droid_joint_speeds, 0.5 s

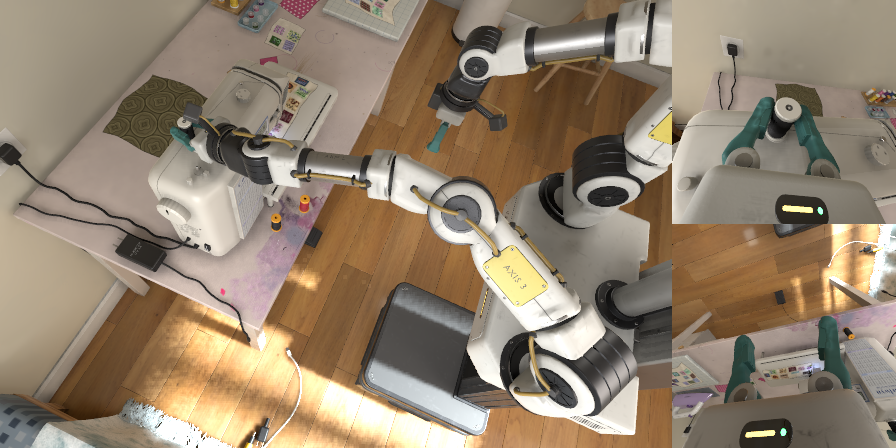R joints -8 -4 -10 129 -1 55 -1, 355 -190 316, 0 0 -100, 0 100 0, 72. L joints -32 71 -50 53 -53 -18 -83, 785 41 322, 92 -18 -34, -19 -98 0, 21. Torso joints 692. Camera 413 401 950, 7 -44 -90, -91 -39 12

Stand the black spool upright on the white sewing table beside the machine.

[0.00, 0.00, 0.00, 0.00, 0.00, 0.00, 0.00, 0.00, 0.03, -0.13, 0.07, -0.02, -0.40, 0.02, 0.28, 0.74, 0.000]
